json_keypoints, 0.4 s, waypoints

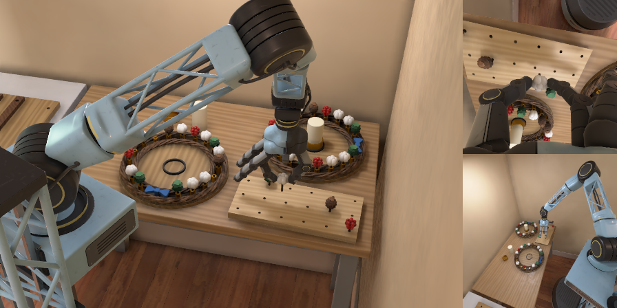R 651 -197 119, 0 0 -100, -47 88 0, 27, tips 0 -27 175, 30 119 162, 0 23 177, -30 119 162. Base. Camera -499 -821 1271, 63 44 -64, 57 -82 1
{"arm": {"points": [651.3, -196.4, 239.1, 662.1, -217.2, 119.2, 640.3, -176.0, 119.1], "thumb": [0.0, -26.5, 175.1], "index": [30.3, 118.8, 162.0], "middle": [0.0, 23.4, 177.5], "ring": [-30.3, 118.9, 162.0]}, "base": [0.0, 0.0, 0.000]}

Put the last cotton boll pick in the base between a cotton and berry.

{"arm": {"points": [621.6, -109.2, 266.6, 628.5, -123.0, 146.6, 613.7, -95.1, 146.7], "thumb": [0.0, -3.9, 166.4], "index": [30.3, 106.0, 170.6], "middle": [0.0, -10.4, 161.8], "ring": [-30.3, 106.1, 170.6]}}
